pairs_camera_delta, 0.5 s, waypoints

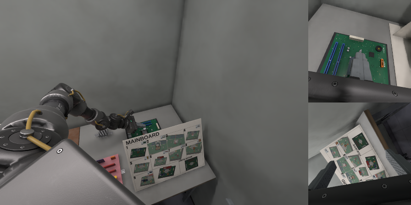R 262 417 496, -6 -22 97, -16 97 21, 110. L -71 158 901, 78 23 59, 33 65 -69, 0. Base. Head 34 43. Camera 1624, 0 -73 -69

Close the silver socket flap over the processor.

R: position x=+0 y=+0 z=+0 | L: position x=+12 y=+44 z=-9 | base forward=+0 left=+0 turn_left=+0.0
